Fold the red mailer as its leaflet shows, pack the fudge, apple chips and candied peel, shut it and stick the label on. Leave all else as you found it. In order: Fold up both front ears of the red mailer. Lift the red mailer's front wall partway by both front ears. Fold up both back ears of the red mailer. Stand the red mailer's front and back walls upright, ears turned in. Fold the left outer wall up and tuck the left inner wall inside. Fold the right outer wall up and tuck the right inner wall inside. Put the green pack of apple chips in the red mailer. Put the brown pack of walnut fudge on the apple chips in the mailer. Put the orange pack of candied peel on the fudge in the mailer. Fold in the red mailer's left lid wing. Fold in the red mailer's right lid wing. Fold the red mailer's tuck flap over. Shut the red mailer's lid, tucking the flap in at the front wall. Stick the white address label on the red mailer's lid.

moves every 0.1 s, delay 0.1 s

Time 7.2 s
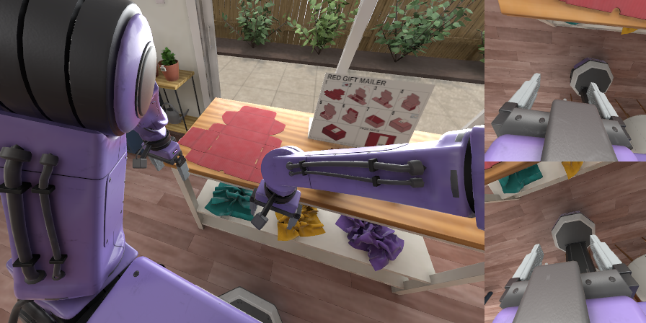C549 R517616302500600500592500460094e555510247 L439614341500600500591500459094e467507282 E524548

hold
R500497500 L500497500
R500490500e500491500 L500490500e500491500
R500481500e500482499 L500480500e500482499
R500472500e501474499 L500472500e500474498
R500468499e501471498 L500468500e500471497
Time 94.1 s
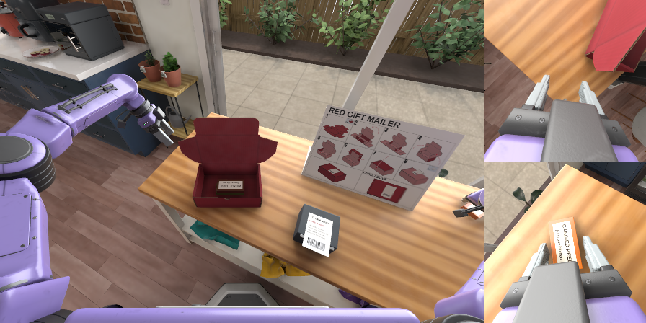C551 R720654321560576523536500407069e622581264 L426617379538592500521492403060e399556295 E500550

R500500500500500500497
hold
R500500500500500500497
hold
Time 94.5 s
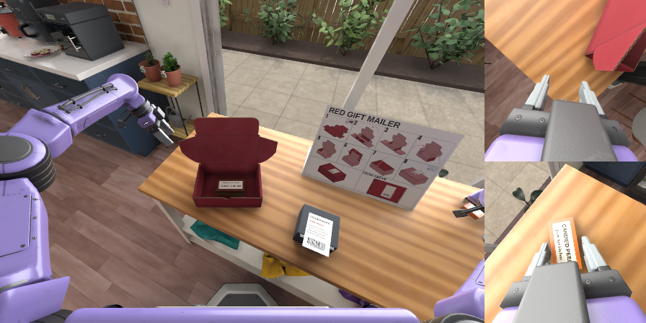C551 R720655321560576523536500407060e622582264 L426617379538592500521492403060e399556295 E500550

R499499499500500500497
hold
R500499500500500500497
hold
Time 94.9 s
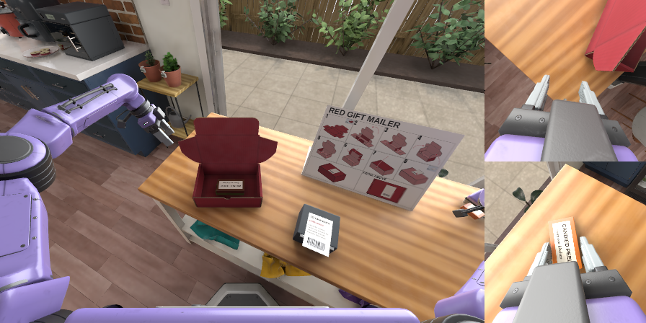C551 R720654321560576523536500407054e623581264 L426617379538592500521492403060e399556296 E500550

R500500500500500500497
hold
R500500500500500500497
hold
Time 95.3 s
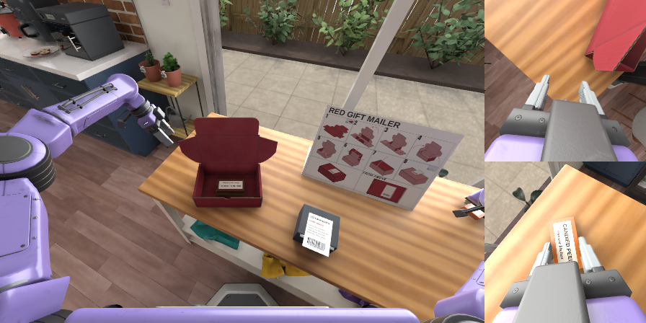C551 R720654321560576523536500407051e623581264 L426617379538592500521492403060e399556296 E500550

R500500500500500500497
hold
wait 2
R495491497
R490482495500499500500
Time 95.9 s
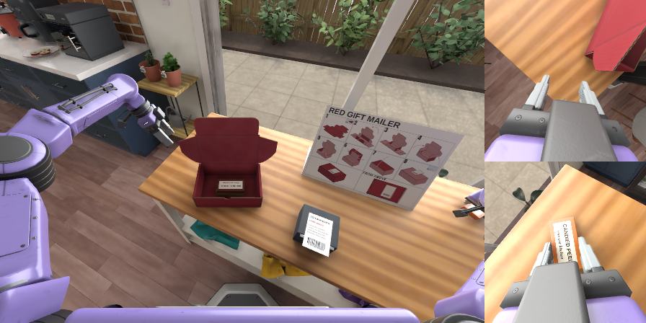C551 R720654321560576523536500407051e623581264 L426617379538592500521492403060e399556296 E500550

R485475493e519461462
R481474492500498501500e517474452
R479474492500498501500e515491446
R468476492499493501500e513512430
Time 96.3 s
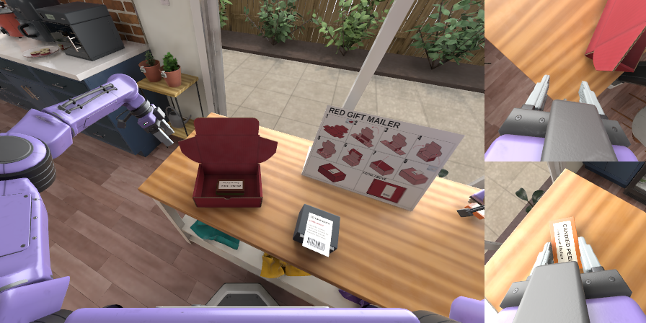C551 R716648318560577523537500407051e627571255 L426617379538592500521492403060e399556296 E500550

R455477490499488501500e507531417
R442476486499483501500
R432473481500479500500
R425472477499476500500
